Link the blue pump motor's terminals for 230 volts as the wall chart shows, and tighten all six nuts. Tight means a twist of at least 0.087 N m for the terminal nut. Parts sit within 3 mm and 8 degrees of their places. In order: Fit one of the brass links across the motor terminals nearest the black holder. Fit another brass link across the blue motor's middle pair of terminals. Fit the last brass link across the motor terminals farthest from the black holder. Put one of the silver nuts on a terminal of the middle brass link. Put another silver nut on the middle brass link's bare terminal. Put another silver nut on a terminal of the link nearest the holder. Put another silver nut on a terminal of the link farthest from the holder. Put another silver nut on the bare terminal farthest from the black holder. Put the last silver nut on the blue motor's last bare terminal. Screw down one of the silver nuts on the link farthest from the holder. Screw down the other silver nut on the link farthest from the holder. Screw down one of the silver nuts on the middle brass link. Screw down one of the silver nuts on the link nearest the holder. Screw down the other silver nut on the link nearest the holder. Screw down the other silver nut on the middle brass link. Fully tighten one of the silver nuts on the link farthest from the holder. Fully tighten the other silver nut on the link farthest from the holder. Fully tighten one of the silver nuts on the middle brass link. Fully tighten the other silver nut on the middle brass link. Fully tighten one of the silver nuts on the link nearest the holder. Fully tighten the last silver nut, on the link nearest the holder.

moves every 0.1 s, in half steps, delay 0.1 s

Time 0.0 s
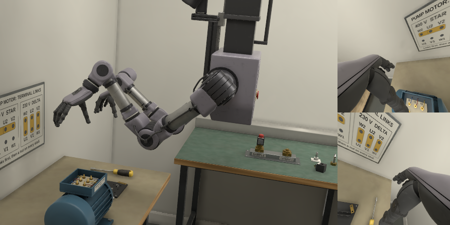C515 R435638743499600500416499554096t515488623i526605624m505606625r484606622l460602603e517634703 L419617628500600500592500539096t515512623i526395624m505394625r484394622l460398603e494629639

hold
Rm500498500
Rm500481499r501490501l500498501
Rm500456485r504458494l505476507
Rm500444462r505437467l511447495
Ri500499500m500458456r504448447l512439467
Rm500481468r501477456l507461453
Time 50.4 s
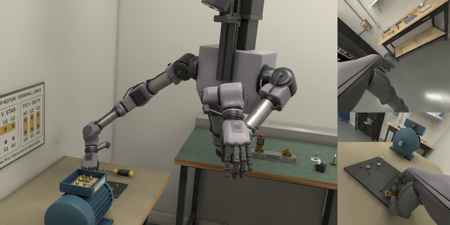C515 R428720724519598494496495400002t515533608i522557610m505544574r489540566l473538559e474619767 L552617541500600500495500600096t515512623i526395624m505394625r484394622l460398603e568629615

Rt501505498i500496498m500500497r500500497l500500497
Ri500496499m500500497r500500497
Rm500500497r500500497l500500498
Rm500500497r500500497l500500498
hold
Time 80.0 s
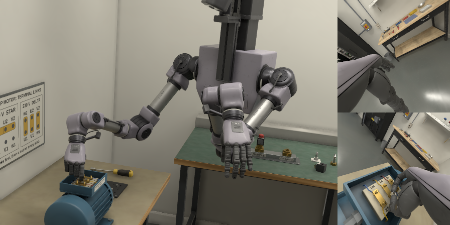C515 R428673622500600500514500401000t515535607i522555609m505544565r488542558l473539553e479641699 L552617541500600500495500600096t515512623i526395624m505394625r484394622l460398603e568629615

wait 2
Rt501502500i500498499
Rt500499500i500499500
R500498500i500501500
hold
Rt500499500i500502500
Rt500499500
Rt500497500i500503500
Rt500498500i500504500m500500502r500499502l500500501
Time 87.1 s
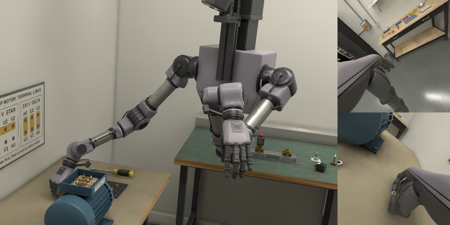C515 R398723681500600500451499413002t515534608i522558609m505543574r489540566l473537559e475639732 L552617541500600500495500600096t515512623i526395624m505394625r484394622l460398603e568629615

Rt500499500i500499500
Rt501502498i500498498m500500498r500500499l500501499
Rt501503498m500500497r500500497l500500497
Rt501505498i500496498m500500497
Rm500500497r500500497l500500498
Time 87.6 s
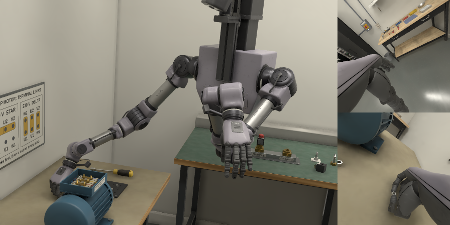C515 R398723681500600500451500413000t515535607i522555609m505544573r489540565l473538558e475639732 L552617541500600500495500600096t515512623i526395624m505394625r484394622l460398603e568629615

Rm500500497r500500497l500500498
Rt501504499m500500497l500500498
Rm500500497r500500497l500500498
R500498500
R500490502m500500497r500501498l500501498
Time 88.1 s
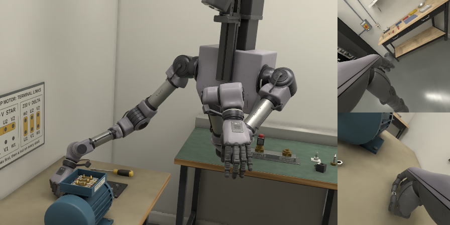C515 R398723681500600500451499413000t515535608i522555609m505544568r489540560l473537554e475639732 L552617541500600500495500600096t515512623i526395624m505394625r484394622l460398603e568629615

R503472505500500502500
R509450506499502508500
R525430508495506517500m500501499r500501499l500501499
R541416507491508527500
R556410495486508532500
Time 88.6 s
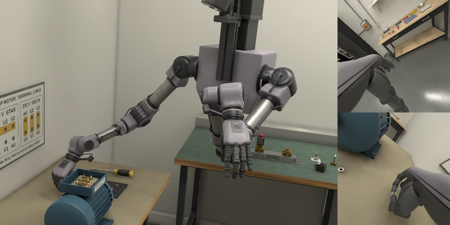C515 R400713682493600499450495414000t515535608i522555609m505544565r488542558l473539552e479638745 L552617541500600500495500600096t515512623i526395624m505394625r484394622l460398603e568629615

R559410477484508534500
R557412461480508533500
R553418452479508531500
R550422444478508525500
R545428437477506516500
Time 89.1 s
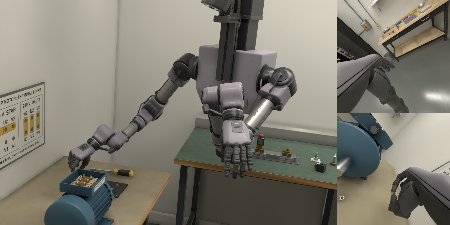C515 R413689675463592486449468421000t515535608i522555609m505545565r488542557l472539552e492636764 L552617541500600500495500600096t515512623i526395624m505394625r484394622l460398603e568629615

R541430428481506507500
R535434423484506497500
R530440418490506488500
R529444414495508479500
R528448407503508472500
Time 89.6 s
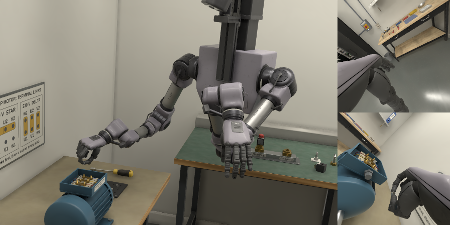C515 R424670656459588475445454430000t515535608i522555609m505545565r488542557l472539552e502647752 L552617541500600500495500600096t515512623i526395624m505394625r484394622l460398603e568629615

R529454401510506467500
R527464399516506466500
R524480405518508466500
R522502418521510469500
R516524440523510473500
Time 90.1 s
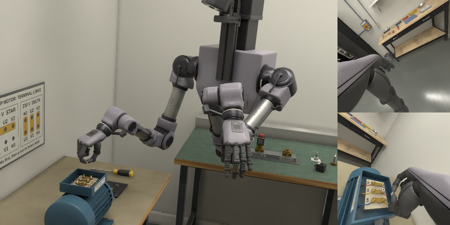C515 R432660630485598485430479432000t515535608i522555609m505545565r488542557l472539552e505654707 L552617541500600500495500600096t515512623i526395624m505394625r484394622l460398603e568629615

R510540463517506481500
R503546484512504488500
R500534498
hold
hold
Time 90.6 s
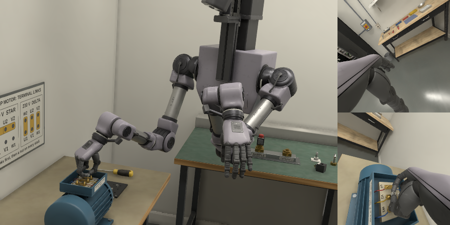C515 R435669621500600500424500435000t515535608i522555609m505545565r488542557l472539552e505651691 L552617541500600500495500600096t515512623i526395624m505394625r484394622l460398603e568629615

hold
R500504500
R498508500
R500510500
R500508502
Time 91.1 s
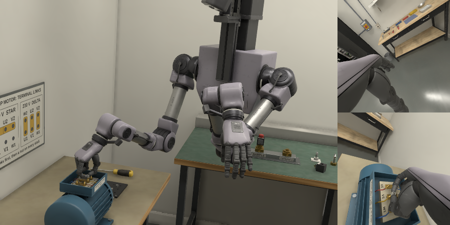C515 R435670621500600500424500435000t515535608i522555609m505545565r488542557l472539552e505651691 L552617541500600500495500600096t515512623i526395624m505394625r484394622l460398603e568629615

R500506500
R500506500
R500506500
R500506500
R500506500
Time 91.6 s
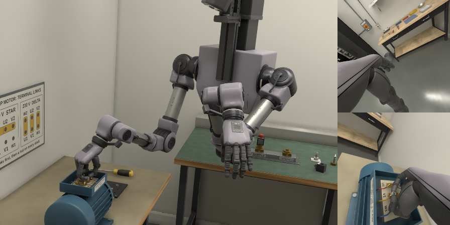C515 R435672621500600500424500435000t515535608i522555609m505545565r488542557l472539552e506651692 L552617541500600500495500600096t515512623i526395624m505394625r484394622l460398603e568629615

R500506500
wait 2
Rt501503499i500497498
Rt500501500i500499500
R500500500t500499500i500501500
hold
Rt500499500i500501500
Rt500499500i500501500
Rt500497500i500503500
hold
Ri500503500m500500502r500499502l500499502
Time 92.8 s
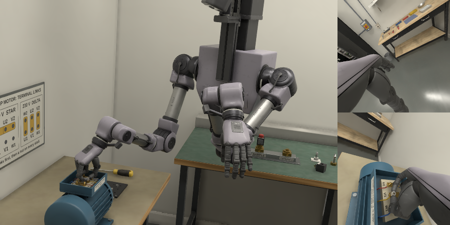C515 R435673621500600500424500435003t515533608i522557609m505545565r488542557l472539552e506651692 L552617541500600500495500600096t515512623i526395624m505394625r484394622l460398603e568629615

Rt501500500i500502500m500499505r500499505l500499504
Rt500501500m500500506r500498506l500499505
R500498500t500501500m500500506r500499505l500499505
Rm500500505r500499504
R500496500l500500502
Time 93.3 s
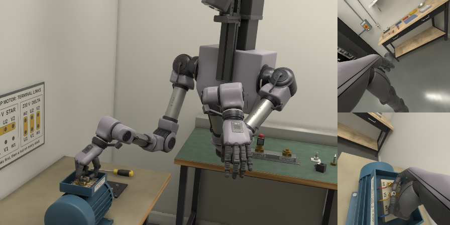C515 R435673621500600500424500435006t515532608i522561609m505544571r489540563l473538557e506651692 L552617541500600500495500600096t515512623i526395624m505394625r484394622l460398603e568629615

R500492500t500498500i500502500l500500501
R500484500t500496500i500504500
R500474500
R499466504495500505500
R500464512490502511500
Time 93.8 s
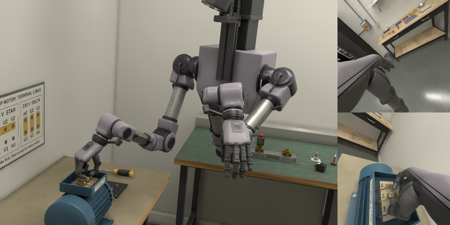C515 R435669621500600499424499435010t515529608i522564609m505544574r489540566l473537559e505651691 L552617541500600500495500600096t515512623i526395624m505394625r484394622l460398603e568629615

R502466527483504517500
R499472540476506524500
R499482555475506526500
R497490564475506526500
R495500568477506529500
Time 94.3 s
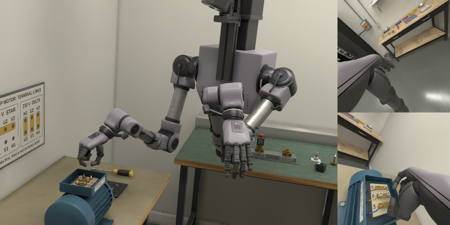C515 R434661629482597483424475440011t515528608i522565609m505544574r489540566l473537559e511655705 L552617541500600500495500600096t515512623i526395624m505394625r484394622l460398603e568629615

R494510570479506529500
R497520568479506529500
R497528568481506529500
R495536564485506526500
R497542556490506521500
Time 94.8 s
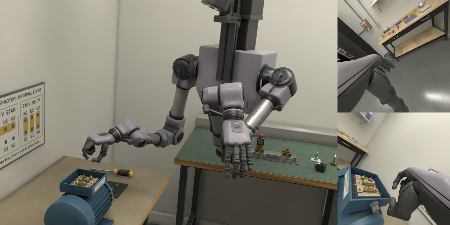C515 R432663647456584467432445452011t515528608i522565609m505544574r489540566l473537559e518655737 L552617541500600500495500600096t515512623i526395624m505394625r484394622l460398603e568629615

R496550550496506513500
R496554546501506504500
R495554540502506498500
R494556537505506495500
R492558533509506485500
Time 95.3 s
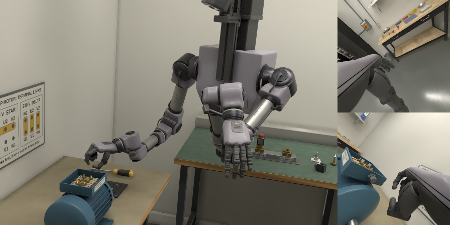C515 R431675660446578468435437457011t515528608i522565609m505544574r489540566l473537559e515649755 L552617541500600500495500600096t515512623i526395624m505394625r484394622l460398603e568629615

R491560527514506478500
R492562521517506472500
R495562517517506468500
R496562513516506466500
R494564511516506468500
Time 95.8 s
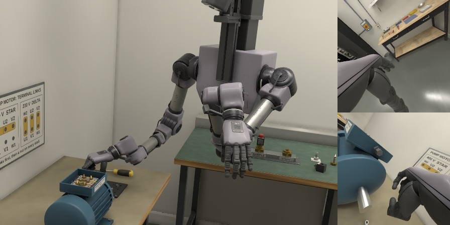C515 R429693668463591480421458455011t515528608i522565609m505544574r489540566l473537559e515650752 L552617541500600500495500600096t515512623i526395624m505394625r484394622l460398603e568629615

R495566507517506468500
R495564503517506468500
R496558501516506468500
R496552501513504472500
R496540499509502483500
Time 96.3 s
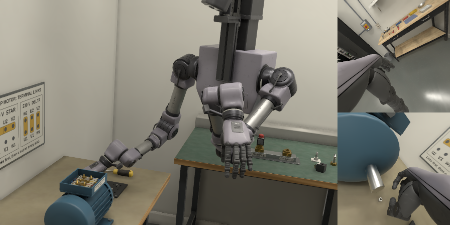C515 R429710670491600495411490455011t515528608i522565609m505544574r489540566l473537559e510653742 L552617541500600500495500600096t515512623i526395624m505394625r484394622l460398603e568629615

R498530500506502491500
R500518500
hold
hold
hold
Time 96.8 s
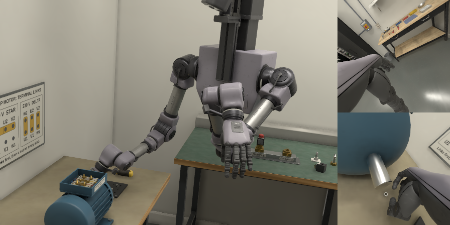C515 R429717670500600500410500456011t515528608i522565609m505544574r489540566l473537559e508653737 L552617541500600500495500600096t515512623i526395624m505394625r484394622l460398603e568629615

R506510491500490500500
R509522481500482500500
R507528485
R503526494500496500500
R500516500
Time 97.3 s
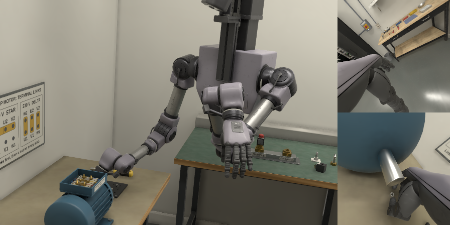C515 R430722668500600500414500449011t515528608i522565609m505544574r489540566l473537559e508654735 L552617541500600500495500600096t515512623i526395624m505394625r484394622l460398603e568629615

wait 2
Rt500503501i500499501
Rt500506501i499496501
hold
Ri499495500
Ri499495500
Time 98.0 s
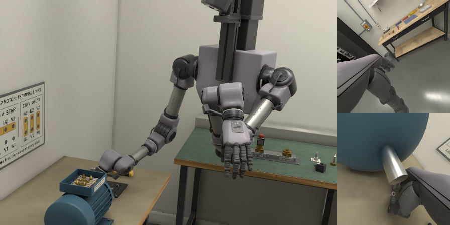C515 R430723667500600500414500449005t515533608i522561610m505544574r489540566l473537559e508654734 L552617541500600500495500600096t515512623i526395624m505394625r484394622l460398603e568629615

Rt500501500i499495500
Rt500502500i499495500
Rt500498500i500499500
Rt501501499i500498499m500500499
Rt501503498i500497498m500500497r500500497l500500498
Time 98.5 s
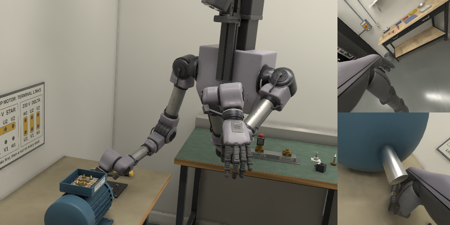C515 R430723667500600500414500449001t515534608i522555610m505544574r489540566l473537559e508654734 L552617541500600500495500600096t515512623i526395624m505394625r484394622l460398603e568629615

hold
Rt501504499i500496499m500500497r500500497l500500497
Rt500504499m500500497r500500497
Rm500500497l500500498
Ri500497498m500500497r500500497l500500498
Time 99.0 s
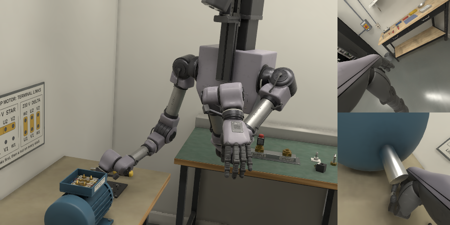C515 R430723668500600500414500449000t516534608i522555609m505544570r489540562l473537556e508654734 L552617541500600500495500600096t515512623i526395624m505394625r484394622l460398603e568629615

Rm500500497r500501497l500500498
R502498502
R502492502t501504499m500500497l500501498
R500480500498500502500r500501499
R498468498497500504500
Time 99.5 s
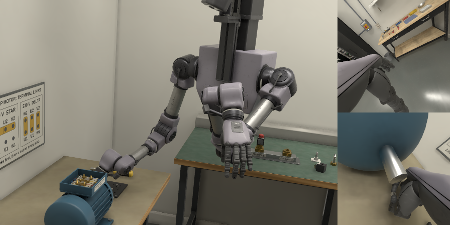C515 R430722668500600500414500449000t515535608i522555609m505544566r488541558l473538554e508654735 L552617541500600500495500600096t515512623i526395624m505394625r484394622l460398603e568629615

R500454498494500513500
R502444500488500522500r500501500l500501499
R506438499485500528500
R505432497483500532500
R504428490482500534500
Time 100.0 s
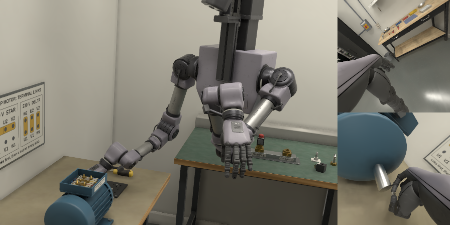C515 R430710667485599492415484449000t515535608i522555609m505544564r488542557l472539552e512653742 L552617541500600500495500600096t515512623i526395624m505394625r484394622l460398603e568629615

R504430488482498534500
R504432487481498531500
R505432485479498531500
R504432478479498531500
R504436474482498525500
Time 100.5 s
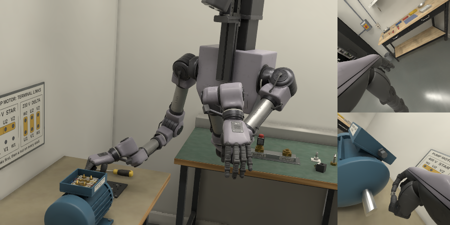C515 R430690664457587476426451455000t515535608i522555609m505544564r488542558l472539552e517651751 L552617541500600500495500600096t515512623i526395624m505394625r484394622l460398603e568629615

R503434470485498516500
R499434467488498508500
R498438463494498501500
R496438461496498497500
R497438455502498488500
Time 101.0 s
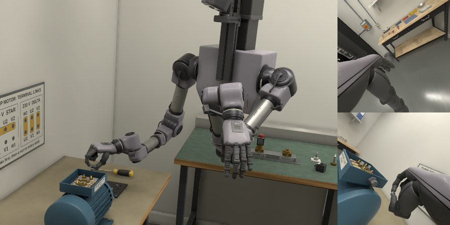C515 R430672655447577466433437460000t515535608i522555609m505544564r488542558l472539552e517652749 L552617542500600500495500600096t515512623i526395624m505394625r484394622l460398603e568629615

R496442453507498481500
R495450444513498474500
R496460440517498468500
R498472441522498467500
R497488447524498467500
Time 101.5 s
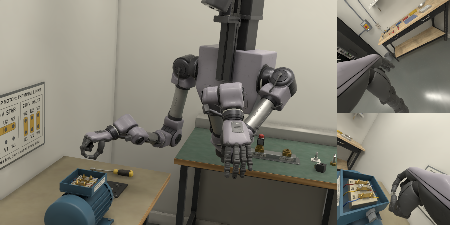C515 R430658642464588471423454455000t515535608i522555609m505544564r488542558l472539552e514657726 L552617541500600500495500600096t515512623i526395624m505394625r484394622l460398603e568629615

R495508457525498470500
R494522464525500470500
R496536475525500472500
R497544483522500475500
R497544491515500482500
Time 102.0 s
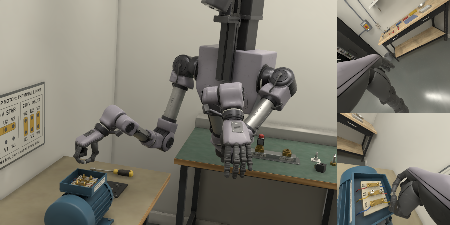C515 R430661631491599492416488447000t515535608i522555609m505544564r488542558l472539552e504653701 L552617541500600500495500600096t515512623i526395624m505394625r484394622l460398603e568629615

R499536496508500489500
R500520500505500497500
hold
hold
hold
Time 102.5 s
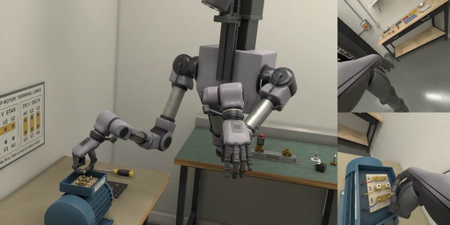C515 R430669630500600500415500447000t515535608i522555609m505544564r488542558l472539552e502652698 L552617541500600500495500600096t515512623i526395624m505394625r484394622l460398603e568629615

R500504502
R500508500
R500508500
R500506500
R500506500
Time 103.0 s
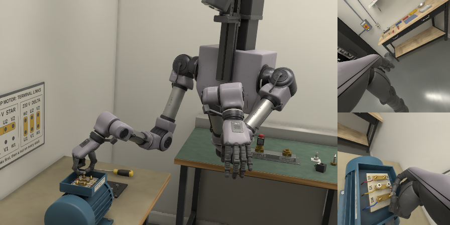C515 R430670630500600500415500447000t515535608i522555609m505544564r488542558l472539552e502652698 L552617541500600500495500600096t515512623i526395624m505394625r484394622l460398603e568629615

R500508500
R500508500
R500506500
R500506500
hold
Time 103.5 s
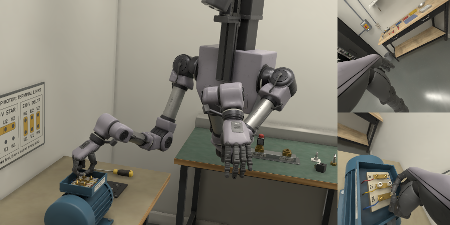C515 R430672630500600500415500447000t515535608i522555609m505544564r488542558l472539552e503652699 L552617541500600500495500600096t515512623i526395624m505394625r484394622l460398603e568629615

R500502500
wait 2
Rt501502499i500498499
Rt500501500i500499500
Rt500499500i500501500
Rt500499500
Rt500498500i500502500
hold
Rt500497500i500503500
Rt500498500i500504500m500500503r500499502l500499502
Rt500499500m500500506r500499505l500499504
Rt501500500m500499507r500499505l500498505
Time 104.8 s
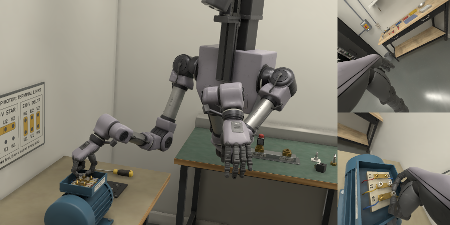C515 R430673630500600500415500447006t515531608i522560609m505544566r488542559l473539553e503652699 L552617541500600500495500600096t515512623i526395624m505394625r484394622l460398603e568629615

Rm500500506r500499505l500499505
R500498500m500500504r500499504
R500496500l500500502
R500494500l500500501
R500490500t500497500i500503500m500500501l500500501
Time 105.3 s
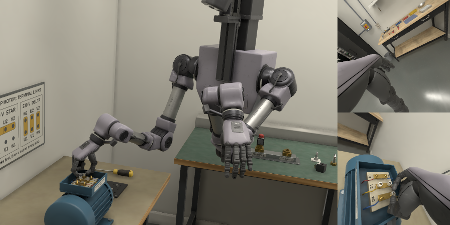C515 R430672630500600500415500447006t516531608i522561610m505543573r489540565l473537559e503652699 L552617541500600500495500600096t515512623i526395624m505394625r484394622l460398603e568629615

R500482500
R501476504498502502500
R503478509495504505500
R507486519490508511500
R511496532485514516500
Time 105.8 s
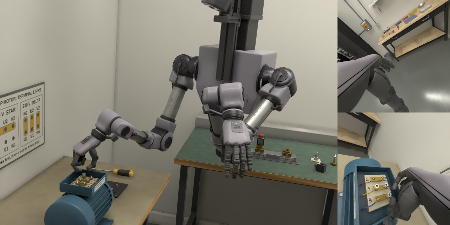C515 R430667632497600497414496449010t516529608i522564610m505543574r489540566l473537559e503652699 L552617541500600500495500600096t515512623i526395624m505394625r484394622l460398603e568629615

R514504547481520519500
R515510555478522523500
R516516562478522523500
R516520563478520523500
R514524563478520523500
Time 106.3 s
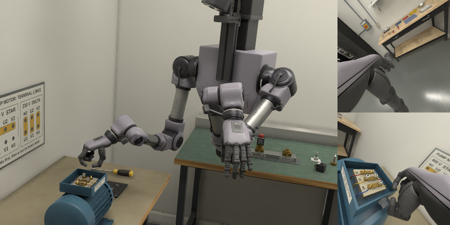C515 R433669645476595481409471469010t516529608i522564610m505543574r489540566l473537559e516657717 L552617541500600500495500600096t515512623i526395624m505394625r484394622l460398603e568629615

R512528561478522523500
R512530561478522523500
R514532559480520521500
R515532557483518519500
R515534555484518513500
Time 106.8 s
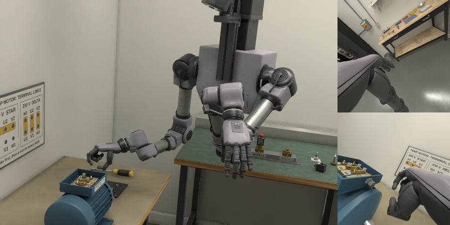C515 R436676661453583471414449494010t516529608i522564610m505543574r489540566l473537559e528655739 L552617541500600500495500600096t515512623i526395624m505394625r484394622l460398603e568629615

R513532553487520506500
R513530553492520501500
R516532551494520497500
R517532554497520493500
R516532551500520488500
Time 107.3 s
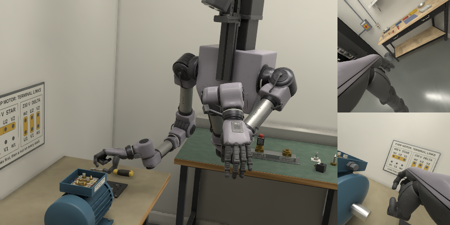C515 R440684676445579473416447514010t516529608i522564610m505543574r489540566l473537559e532651751 L552617541500600500495500600096t515512623i526395624m505394625r484394622l460398603e568629615

R516532549503520482500
R516530549504522476500
R516530549507522473500
R516532547507520471500
R519532546507520469500
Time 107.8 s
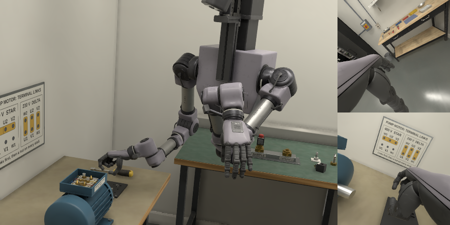C515 R445693690458590485412464529010t516529608i522564610m505543574r489540566l473537559e536650754 L552617541500600500495500600096t515512623i526395624m505394625r484394622l460398603e568629615

R517534545507522469500
R515538543507522471500
R513542541507522471500
R512544537507522471500
R509544528505520472500
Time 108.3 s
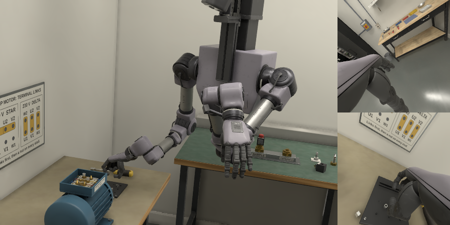C515 R450704702483598496412487545010t516529608i522564610m505543574r489540566l473537559e534649755 L552617541500600500495500600096t515512623i526395624m505394625r484394622l460398603e568629615

R507544519504518476500
R502540511503514482500
R501534504502508488500
R500522500
R500510500
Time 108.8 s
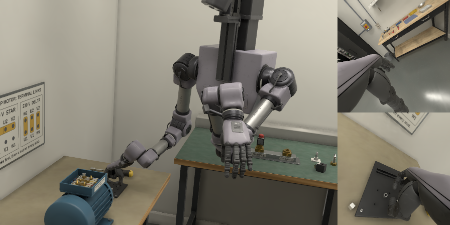C515 R452715706500600499417500556010t516529608i522564610m505543574r489540566l473537559e528651752 L552617541500600500495500600096t515512623i526395624m505394625r484394622l460398603e568629615

hold
hold
R493510491
R489522484
R492526487
